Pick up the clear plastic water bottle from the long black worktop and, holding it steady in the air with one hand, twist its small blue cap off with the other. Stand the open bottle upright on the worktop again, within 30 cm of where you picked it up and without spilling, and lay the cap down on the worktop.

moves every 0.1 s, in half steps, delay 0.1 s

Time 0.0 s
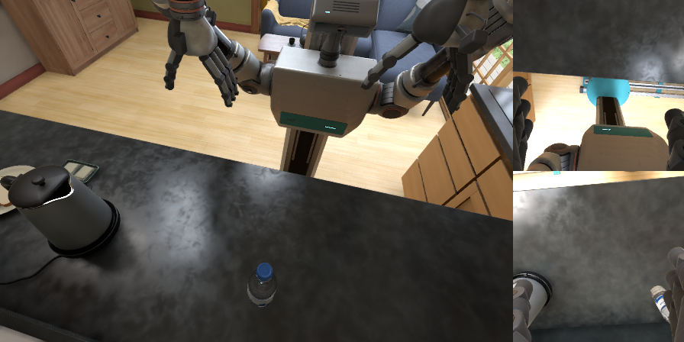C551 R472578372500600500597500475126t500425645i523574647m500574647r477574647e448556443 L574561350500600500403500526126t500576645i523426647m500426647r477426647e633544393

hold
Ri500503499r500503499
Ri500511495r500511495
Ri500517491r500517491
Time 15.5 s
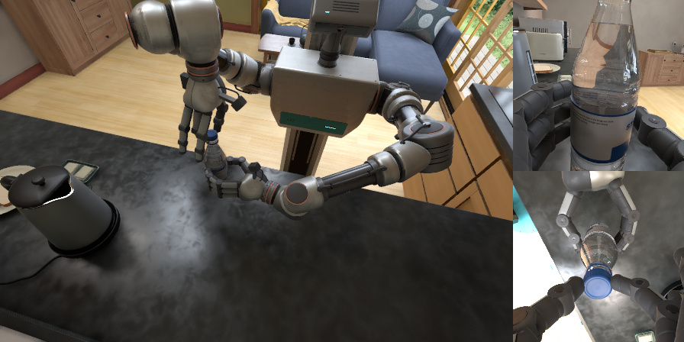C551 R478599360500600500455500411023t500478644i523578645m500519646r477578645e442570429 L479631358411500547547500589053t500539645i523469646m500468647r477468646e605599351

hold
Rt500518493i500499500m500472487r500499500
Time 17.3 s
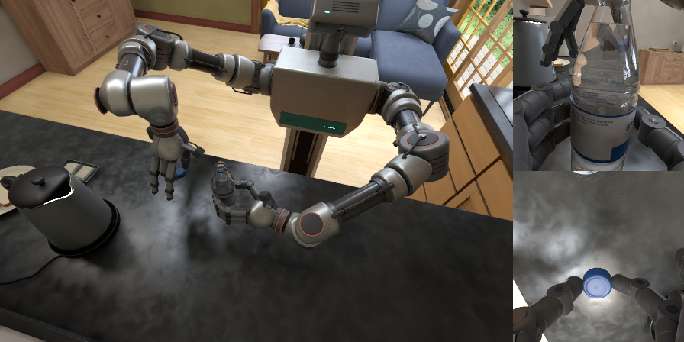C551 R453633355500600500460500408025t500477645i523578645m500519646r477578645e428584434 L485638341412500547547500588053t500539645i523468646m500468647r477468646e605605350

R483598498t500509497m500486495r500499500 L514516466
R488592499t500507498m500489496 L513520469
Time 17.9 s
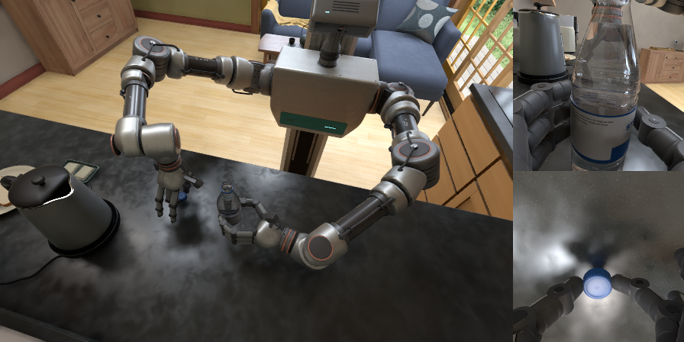C551 R449661355500600500460500408025t500477644i523578645m500519646r477577645e424593433 L489645331412500547547500588053t500539645i523468646m500468647r477468646e604612349

R500522500t500506498m500490497e504494498 L501512497
R500510500e502496499 L500508500
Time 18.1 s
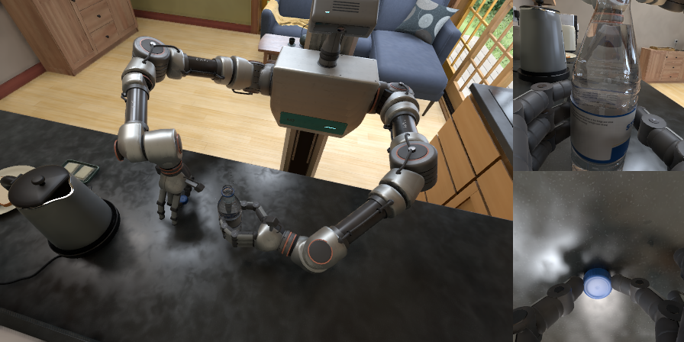C551 R449665355500600500460500408024t500477644i523578645m500519646r477577645e424593433 L489647330412500547547500588053t500539645i523468646m500468647r477468646e604614348

R501504502e501498502
hold
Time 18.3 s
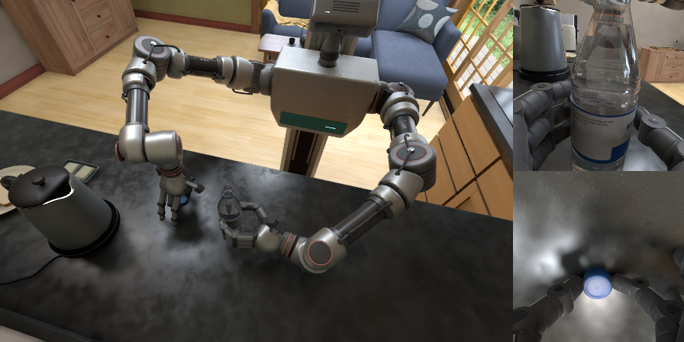C551 R449666355500600500460500408025t500477644i523578645m500519646r477577645e425593433 L489648330411500547547500589053t500539645i523468646m500468647r477468646e603615348

hold
R500500500
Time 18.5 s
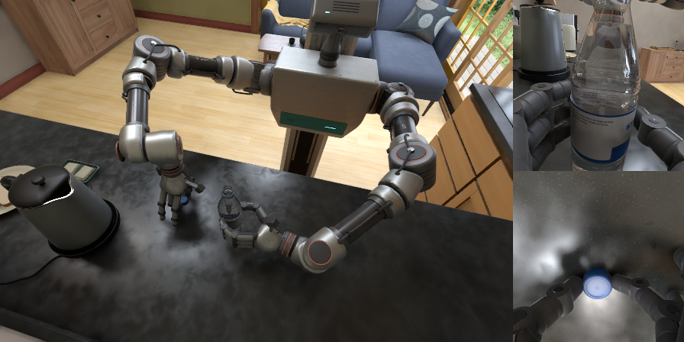C551 R449666355500600500460500408025t500477644i523578645m500519646r477577645e425593433 L489648330411500546546500589053t500539645i523468646m500468647r477468646e603615348

hold
hold
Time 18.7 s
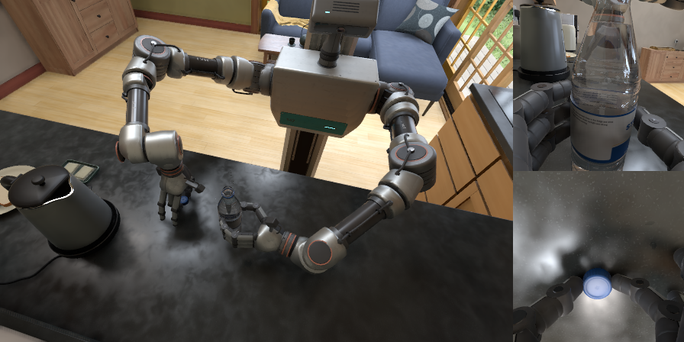C551 R449666355500600500460500408025t500477644i523578645m500519646r477577645e425593433 L489648330411500546546500589053t500539645i523468646m500468647r477468646e603615348

R499502498
hold
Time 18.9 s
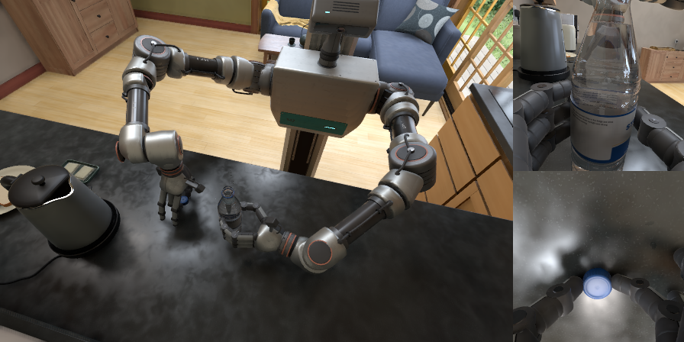C551 R449666355500600500460500408025t500476644i523578645m500519646r477577645e425593433 L489648330411500546546500589053t500539645i523468646m500468647r477468646e603615348

hold
hold
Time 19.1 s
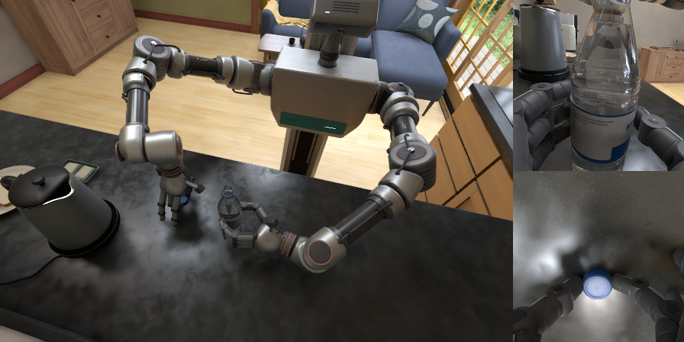C551 R449666355500600500460500408025t500476644i523578645m500519646r477577645e425593433 L489648330411500546546500589053t500539645i523468646m500468647r477468646e603615348

Rt500503499m500495498 Lt500491499i500505499m500505499r500505499
Rt500500501m500499500 Lt500499500i500501500m500501500r500501500
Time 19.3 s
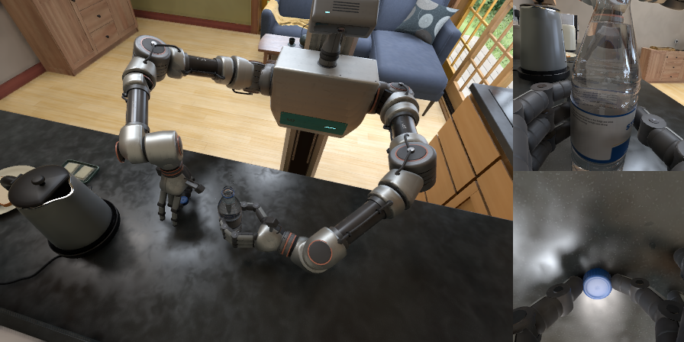C551 R449666355500600500460500408025t500476644i523578645m500519646r477577645e425593433 L489648330411500546546500589053t500539645i523468646m500468647r477468646e603615348

Rt500499500m500501500 L502498499t500501500i500499500m500499500r500499500
Rt500498500m500502500 Lt500501500i500498500m500498500r500498500
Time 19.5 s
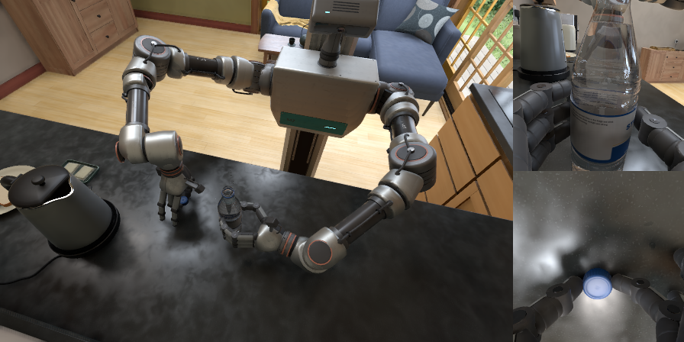C551 R449666355500600500460500408027t500476645i523578645m500520646r477577645e425593433 L489648330411500546546500589055t500541645i523467647m500467647r477468647e603615348

Rt500497500m500502500 L504500498t500501500i500498500m500498500r500498500
R501500502t500496500m500503500 L505500497t500502500i500498500m500497500r500497500
